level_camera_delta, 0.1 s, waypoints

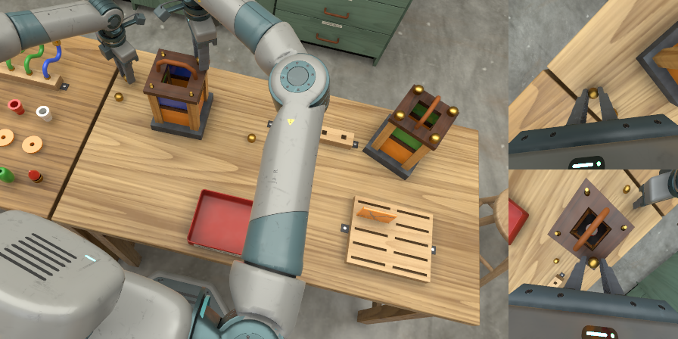R -75 844 680, -1 100 0, -35 0 94, 34. L -316 1038 758, 0 100 0, 69 0 -72, 24. Base. Camera 1053, 7 91 40, 100 -8 0

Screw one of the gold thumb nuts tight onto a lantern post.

R500500501500448500500 L500501500500501500476 B500500500
